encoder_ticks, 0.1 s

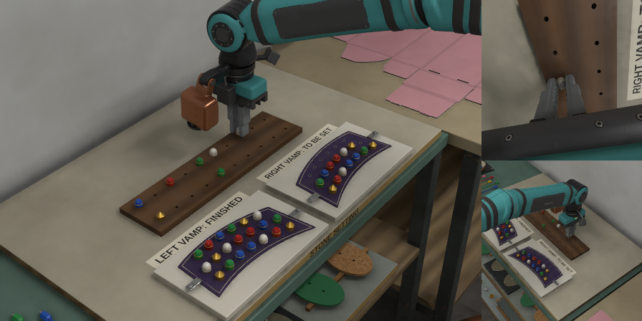R joints -27 8 102 0 70 -82, 649 304 852, 0 0 -100, -94 -33 0, 13. Camera -405 901 1648, 70 -40 -59, -51 -86 -3
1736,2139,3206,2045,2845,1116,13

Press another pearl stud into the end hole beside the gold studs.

1746,2107,3213,2046,2870,1106,0
